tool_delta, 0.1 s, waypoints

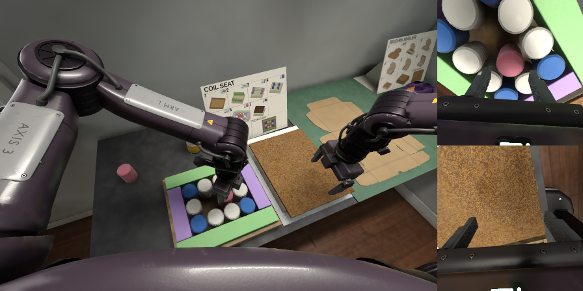R 348 515 255, 0 100 0, 13 0 -99, 110. L 25 562 221, 0 100 0, 42 0 91, 62. Base. Head 0 54. Camera 689, 0 81 59, 100 0 0

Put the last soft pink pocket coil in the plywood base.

R500500450 L500500460499500500500 B500500500 E498500
